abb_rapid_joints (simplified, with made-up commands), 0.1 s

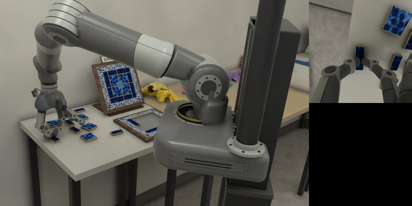R joints -15 66 -53 92 45 66 41, 615 -208 832, 0 0 -100, -49 -87 0, 2, tips 0 -13 176, 30 121 160, 0 13 179, -30 123 158. Torso joints 794. Base. Camera 53 917 1482, 14 -91 -39, -98 -17 6
MoveAbsJ [-15.5,66.3,-53.5,92.2,44.7,65.6,41.5], v10, fine, tool0;
g_MoveTo 2.1;
Set_thumb [0.0,-12.8,176.1];
Set_index [30.3,121.2,160.1];
Set_middle [0.0,12.6,178.6];
Set_ring [-30.3,123.3,158.4];
Set_torso [793.7];
Set_base [0.0,0.0,0.0];

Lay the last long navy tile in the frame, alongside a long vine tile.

MoveAbsJ [-15.5,66.4,-53.4,92.1,44.7,65.5,41.5], v10, fine, tool0;
g_MoveTo 0.0;
Set_thumb [0.0,-10.8,175.1];
Set_index [30.3,124.2,158.1];
Set_middle [0.0,8.6,176.6];
Set_ring [-30.3,124.3,157.4];
